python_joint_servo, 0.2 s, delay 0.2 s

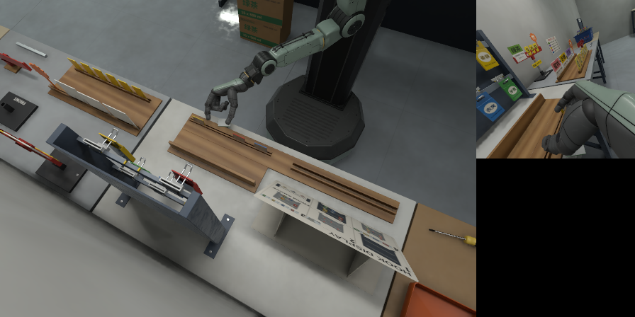R joints 31 -12 103 12 -24 61, 563 -219 59, 85 22 -47, 24 -97 -3, 38, tips 19 17 149, 20 95 150, 8 53 90, -13 48 80. Torso joints 608. Base. Camera 972 217 997, -30 -28 -91, -53 85 -8
arm.servo_j([0.550, -0.213, 1.789, 0.206, -0.419, 1.062])
arm.gripper.move(0.038)
arm.move_thumb(0.019, 0.017, 0.149)
arm.move_index(0.020, 0.095, 0.150)
arm.move_middle(0.008, 0.053, 0.090)
arm.move_ring(-0.013, 0.048, 0.080)
torso.move(0.608)
base.move(0.000, 0.000, 0.000)

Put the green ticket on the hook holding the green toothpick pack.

arm.servo_j([0.731, -0.159, 1.787, 0.662, -0.736, 0.562])
arm.move_middle(0.007, 0.053, 0.089)
arm.move_ring(-0.013, 0.049, 0.079)
